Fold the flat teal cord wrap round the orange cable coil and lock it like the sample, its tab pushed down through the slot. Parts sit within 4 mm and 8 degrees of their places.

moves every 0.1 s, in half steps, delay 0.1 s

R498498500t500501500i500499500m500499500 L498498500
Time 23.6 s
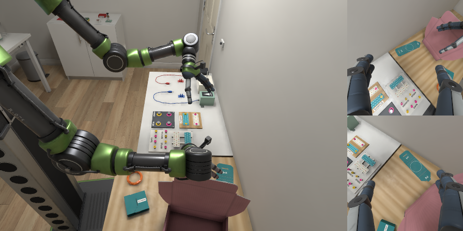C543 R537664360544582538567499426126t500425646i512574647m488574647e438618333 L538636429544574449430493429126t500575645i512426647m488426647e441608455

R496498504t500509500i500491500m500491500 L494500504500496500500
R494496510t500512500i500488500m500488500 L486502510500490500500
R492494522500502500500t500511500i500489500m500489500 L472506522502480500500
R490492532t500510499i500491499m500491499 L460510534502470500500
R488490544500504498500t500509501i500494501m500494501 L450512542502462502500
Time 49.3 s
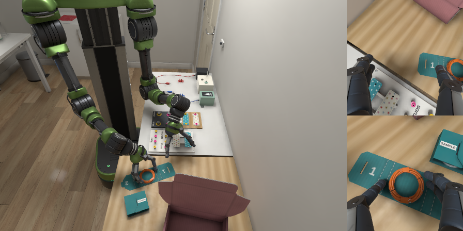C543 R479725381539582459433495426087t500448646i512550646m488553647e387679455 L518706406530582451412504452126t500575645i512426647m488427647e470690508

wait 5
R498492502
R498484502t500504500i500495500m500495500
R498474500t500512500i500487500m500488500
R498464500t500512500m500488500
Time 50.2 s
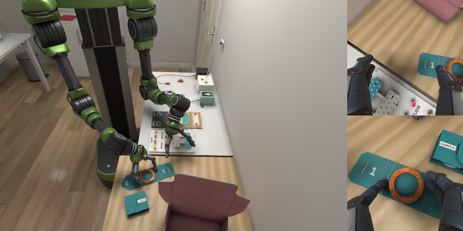C543 R479724381539582459433495426084t500449646i512550646m488550646e387679455 L518706406530582451412504452126t500575645i512426647m488427647e470690508

R496454498502502500500t500512500i500488500m500488500
R492450498504502500500t500512500i500488500m500488500
R482458492510504500500t500512500i500488500m500488500 L492500500
R472474486516506500500t500512500i500488500m500488500 L486502496
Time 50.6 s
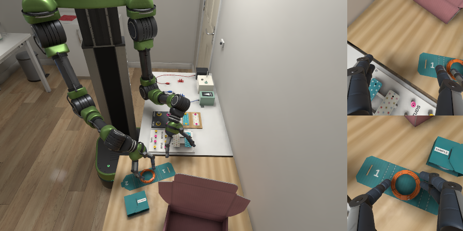C543 R478717381539583459432496426053t500465646i512534646m488535647e387679455 L518706406530582451412504452126t500575645i512426647m488427647e470690508

R464486482522510498500t500512500i500488500m500488500 L478504494
R460494480524510498500t500512500i500488500m500488500 L470506490
R458498480524510498500t500513500i500488500m500488500 L462508488
R460498480524510498500t500502500i500499500m500498500 L454510484
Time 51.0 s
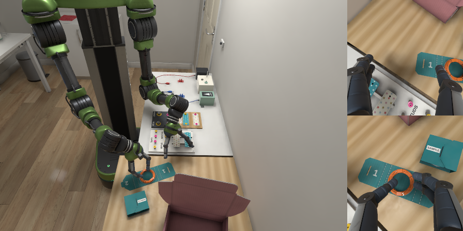C543 R473715378538587467429504430024t500479646i512520647m488521647e386677451 L515707404530582451412504452126t500575645i512426647m488427647e469690508

R460498480526510500500t500510497i500493498m500493498 L448512482
R460498480526510500500t500504500i500497500m500496500 L442514480
R458498480526510500500t500503500i500496500 L438514478
R458498480524510498500i500498501m500497501 L436514478
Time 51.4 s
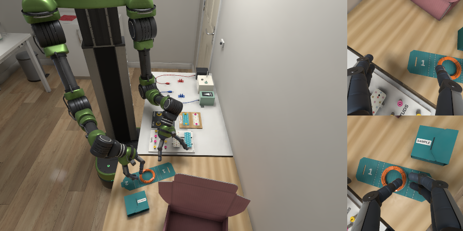C543 R467715374536591478425514435010t500488645i512514646m488515646e385676446 L507709401530582452412504452126t500575645i512426647m488427647e467690510

R460498478524510498500t500510496i500493497m500493497 L436514478
R458498478524512498500t500500501i500499500m500498500 L436514478
R460500480526510500500t500498501 L436514478500498500500
R458498480526510500500 L436514478
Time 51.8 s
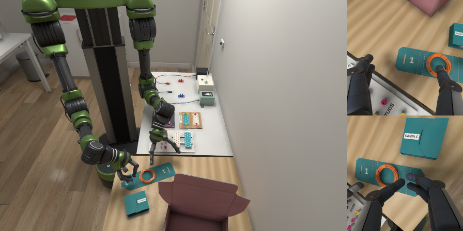C543 R460715371536593488422523442003t500491644i512511645m488511646e383674442 L497711397531582452412505452126t500575645i512426647m488427647e466690510

R460498480524510498500i500501501 L438514478
R458500480524510498500 L438514478
R460498478524510498500 L438514478
R460498480524510500500 L436516480
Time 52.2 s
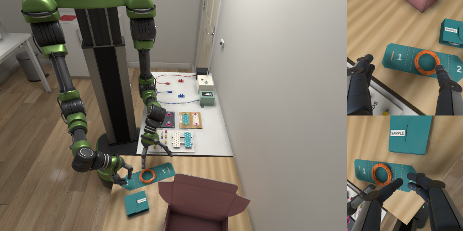C543 R454715368536593499419531450008t500487646i512512647m488512647e382671437 L487714393531582452413505451126t500575645i512426647m488427647e466690510

R460498480524510500500 L438516478
R462500482524510500500 L438514478
R468504484520510498500 L444512480
R474506488518508498500 L448512482
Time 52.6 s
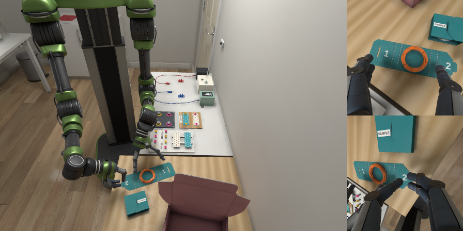C543 R448716364537592510417537460008t500487646i512512647m488512647e380668432 L477717390531582452413505451126t500575645i512426647m488427647e466690508

R484514494512506500500 L458514486
R494520498508504500500 L468516490
R502526502 L480520496
R506528504 L490522498
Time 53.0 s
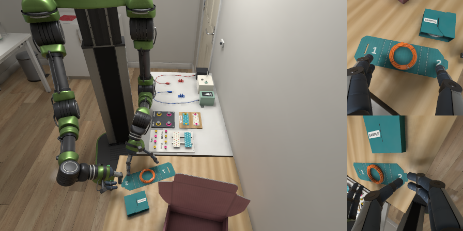C543 R445718363537591515415540465008t500487646i512512647m488512647e380666429 L471719387531582452413505451126t500575645i512426647m488427647e465690507

R506526504 L496522500
R506524504 L498520502
R504524504 L498520502
R502524504 L498524502
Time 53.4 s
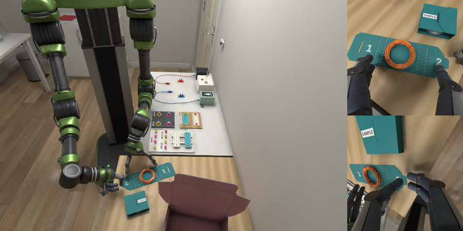C543 R446723363538591515415541465008t500487646i512512647m488512647e380665429 L470723387531582452413505452126t500575645i512426647m488427647e465690508

R500522502 L500522502
R500518502 L500520502
R500512502
hold
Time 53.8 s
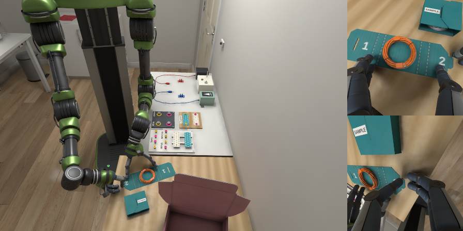C543 R447726364538591515415541466007t500487646i512511646m488511646e381665428 L470726387531582452413504452126t500575645i512426647m488427647e465690508

L500504502500500500500
Rm500502501
Ri500502501
Rm500503501
Ri500503501 Lm500499499
Rm500504501
R500502504i500504502 Lt500499500
R502498506m500504502 L500504500
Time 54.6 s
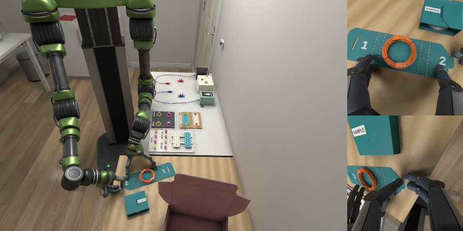C543 R447726364537591515415540465007t500487646i512511646m488511646e381665428 L470726387530582451413504451126t500575645i512426647m488426646e465690508

R506494510500502500500i500504502m500504502 L500506500
R510496510m500504502 Lt500499501
R512500510i500503501 Lm500501501
R512502508
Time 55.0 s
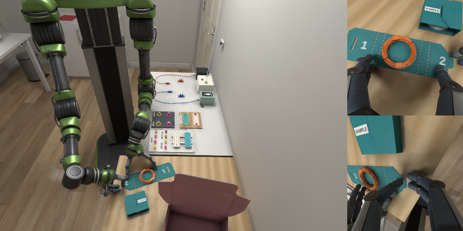C543 R448725365538592515415540466009t500487646i512513647m488513647e381666429 L470726387530582451413503452126t500575646i512426647m488425646e465690508

R510502506 L500506502
R510502506i500501500
R508502506m500501500
Ri500500501 Lm500502501
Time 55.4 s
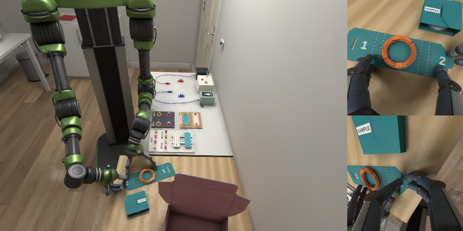C543 R449725365538592515415540466009t500487646i512514647m488513647e381666430 L470726387530582451413503452126t500575646i512426647m488425646e465690508

Ri500500501
R502500504i500499500
R500498504m500499500
R500496502502500498500 Lm500503501
R500492502502500496500m500499500
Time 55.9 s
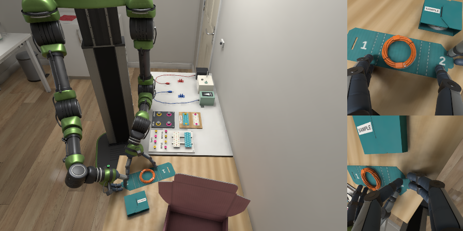C543 R450725365538591515415540466009t500487646i512512647m488514647e382666430 L470726387530582451413503452126t500575646i512426647m488425646e465690508

R498490500504500490500
R498488500504500486500m500498499
R498488500506500484500m500497499
R500488502506500484500 Lm500503501
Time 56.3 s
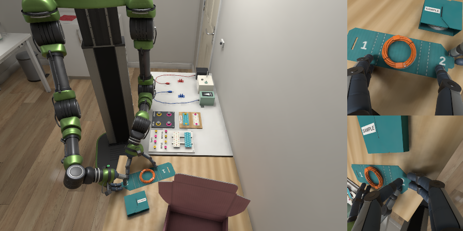C543 R450724366543589517418546467009t500487646i512512647m488513647e381666429 L470726387530582451413503452126t500575646i512426647m488425646e465690508

R504490502506500484500m500499500 Lm500504501
R506494504506500486500
R510496506502500494500
R514498506500500502500 Lt500499500
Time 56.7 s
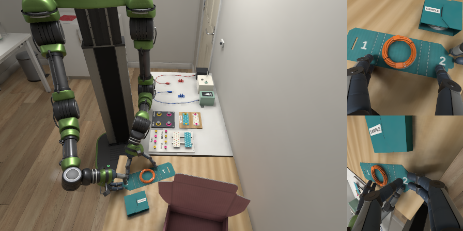C543 R451723366549585520421553469008t500487646i512512647m488512647e380665428 L470726387530582451413503452126t500575646i512426647m488425646e465690508

R518504508496500508500 Lm500504502
R518510508496500510500
R514514508496500510500 Lt500499500
R510514506498500508500
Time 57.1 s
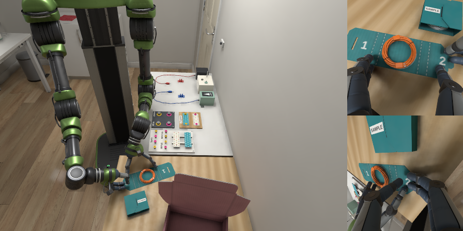C543 R453724367546587518419549468008t500487646i512512647m488512647e382665429 L470726387530582451413504451126t500575645i512426647m488425646e465690508

R506510504498500506500 Lm500505502
R502506502 L500504502
L500496502
L500486502
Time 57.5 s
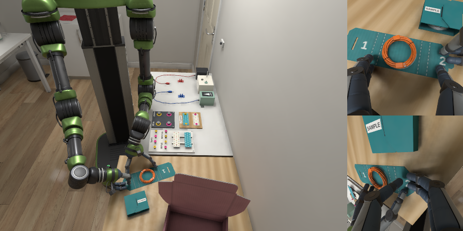C543 R454725367543588518418547467007t500487646i512511647m488511647e383665429 L470726387531582451413504451126t500576645i512426647m488426647e465690508

R494492500i500501500 L500472502
R488484498m500501500 L500458500t500494501i500504500m500504500
R480482494498500502500 L500452502t500487500i500512500m500509499
R476486492498500506500 L498454502t500488500i500512500
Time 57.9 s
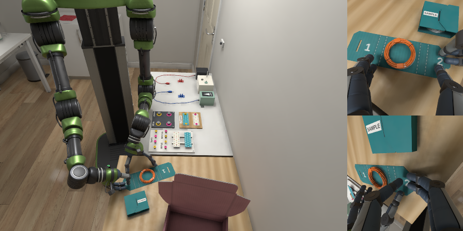C543 R453724366543589517418546467008t500487646i512512647m488512647e382666430 L470721387531582452413504452119t500569646i512431647m488434648e465690508

R480494496498500506500 L498466502t500489500i500511500m500508499
R486498498 Lt500489500i500511500m500509499
Lt500489500i500511500m500510500
Lt500490500i500511500m500511500
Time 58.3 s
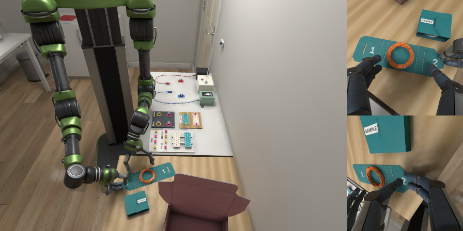C543 R450723366541590517416544467008t500487646i512512647m488512646e381666430 L470717387531582452413504452091t500554646i512446647m488445647e465690507

Lt500496500i500503500m500503500
R500498502 Lt500484499i500511500m500512500
Lt500498500i500501500m500501500
Lt500486498i500512499m500511499
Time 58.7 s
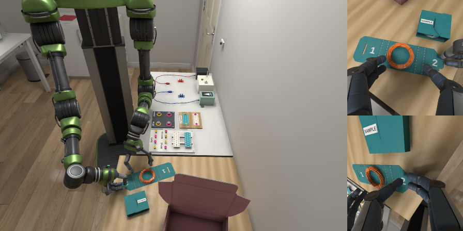C543 R450723365541590517416544467008t500487646i512512647m488512646e381666430 L470717387531582452413504452070t500542646i512455647m488455647e465690507

L502500502t500506500i500498500m500498500
R502498502
Lm500495500
hold
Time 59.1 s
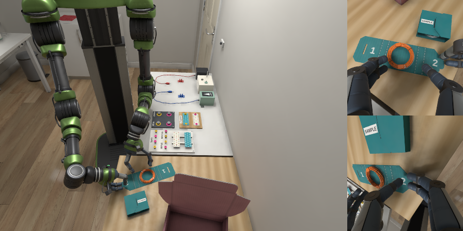C543 R450723365541590517416544467008t500487646i512512647m488512646e381666430 L470717387531582452413504452076t500547646i512454647m488454647e465690507

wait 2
L500500502t500505500i500495500m500496500
L500502500t500513500i500487500m500488500
L500504500t500520500i500479500m500480500
L498504500t500522500i500481500m500481500
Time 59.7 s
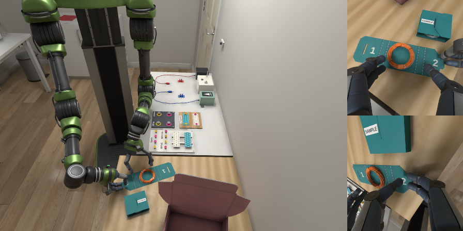C543 R450723365541590517416544467008t500487646i512512647m488512646e381666430 L470718387531582452413504452094t500556646i512445647m488445647e465690507

L498504502i500485499m500486499
L498506502m500492499
L498508502m500496500
L498508502
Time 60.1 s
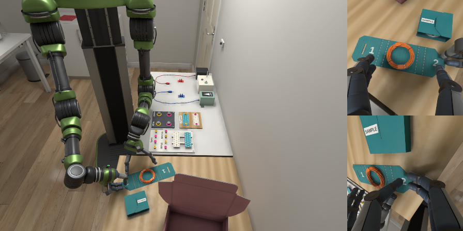C543 R450723365541590517416544467008t500487646i512512647m488512646e381666430 L470719387531582452413504451126t500575646i512427647m488427646e465690507

L498508502
L498508502
L498508502
L498508500
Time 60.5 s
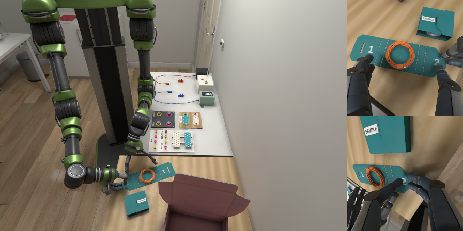C543 R450723365541590517416544467008t500487646i512512647m488512646e381666430 L470720387531582452413504452126t500575646i512426646m488426647e465690507

L498508500
L500508500
L500508502
R498498502 L500508502
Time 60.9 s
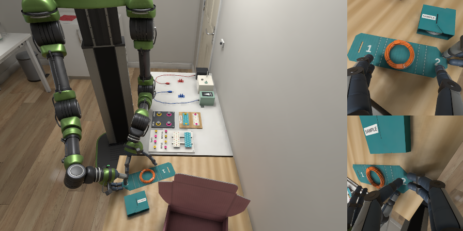C543 R450723365541590517416544467008t500487646i512512647m488512646e381666430 L470722386531582452413504452126t500575646i512426646m488426647e465690507

R492500500498500502500 L498508502
R484502496498500504500
R478502492498500506500 L498504502
R476502492498500506500 L498504502
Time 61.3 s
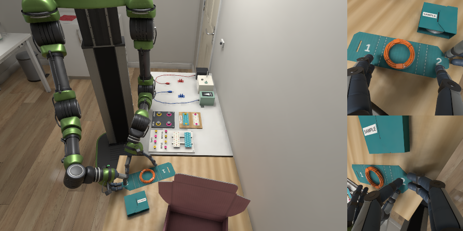C543 R449724365540590516416543467008t500487646i512512647m488512646e381666430 L470723386531582452413504452126t500575646i512426646m488426647e465690507

R484504494 L498510502
R490508498 L500518500
R496512500 L500520500
R498514502 L500520502
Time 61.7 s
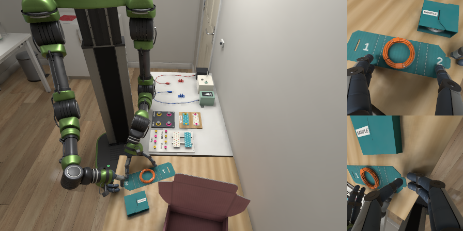C543 R446725364538591515415541466008t500487646i512512647m488512646e380665429 L469725386531582452413504452126t500575646i512426646m488426647e465690508

hold
L500506502500502500500
R500504502 L500506502
hold
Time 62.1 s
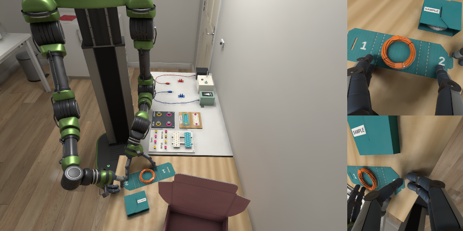C543 R446726364538591515415541466007t500487646i512511646m488511646e380665429 L469726386530582451413504452126t500575646i512426646m488426647e465690508

hold
Ri500502501m500502501
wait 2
R506498506i500503502m500503502 Lt500500499
R510494508 L500508502
R514496510 Lm500501500
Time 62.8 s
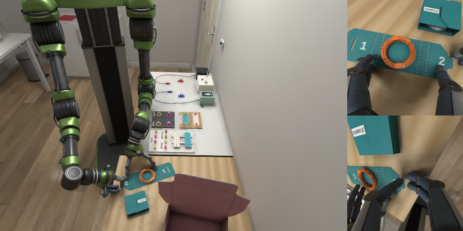C543 R447726364537591515415540466008t500487646i512512647m488512647e380665429 L469726386530582451412504452126t500575645i512426646m488425647e465690508

R516500510i500502501
R516502508
R514502508m500501500 Lt500500501
R510502506
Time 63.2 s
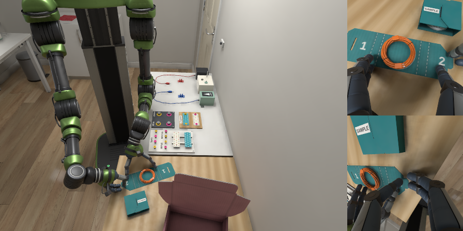C543 R449726365537591515415540466009t500487646i512513647m488513647e381665429 L469727386530582451412504452126t500575645i512426646m488425646e465690508

R508502506i500501500
Lm500502501
R504502504 Lt500499500
Rm500499500
hold
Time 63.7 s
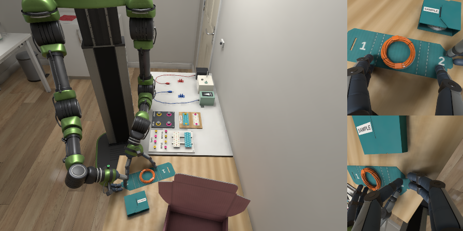C543 R450726365537592515415540466009t500487646i512513647m488514647e382665430 L469726386530582451412503452126t500575645i512426646m488425646e465690508

Ri500499500m500498500
Lm500503501
hold
R504502504m500497500
R506502504
Lt500500501m500504502
Rm500497499
R504502504m500496499
hold
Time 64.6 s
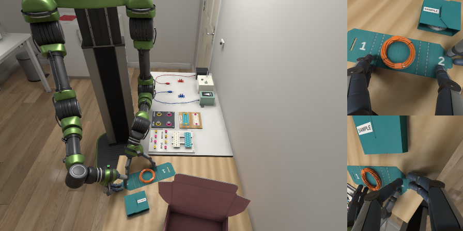C543 R450725365537592515415540466009t500487646i512512647m488514647e382665429 L469726386530582451412503452126t500575646i512426646m488425647e465690508

R502500504m500495499
Lt500500499
Rm500494499
Rm500494498
hold
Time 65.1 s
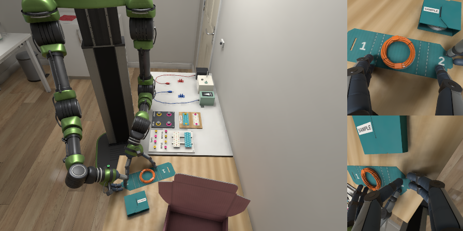C543 R450725365537592515415540466009t500487646i512512647m488514647e382665430 L469726386530582451412504452126t500575645i512426646m488425647e465690508

R504500504m500494498 Lm500504502
Rm500493498
hold
R504498504
R504498504500500498500 Lm500505501
R502496504m500492497
R502496504500500496500
R502494504502500496500m500491497
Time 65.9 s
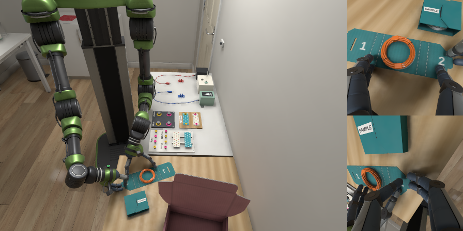C543 R450725365538591515415541466009t500487646i512512647m488514647e382666430 L469726386530582451412504452126t500575645i512426646m488426646e465690508

Rm500491497
Lt500500501
Rm500490497
Rm500490496
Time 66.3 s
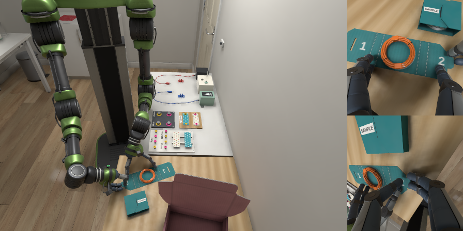C543 R450725365539591516416542466009t500487646i512512647m488513647e381666430 L470726386530582451412503452126t500575646i512426646m488426646e465690508

hold
Lm500505502
hold
Lt500500499
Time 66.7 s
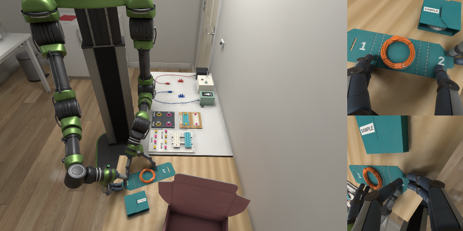C543 R450724365539591516416542466008t500487646i512512647m488511646e381666430 L469726386530582451412503452126t500575646i512426646m488426646e465690508

hold
hold
Rm500498500
Rm500501501
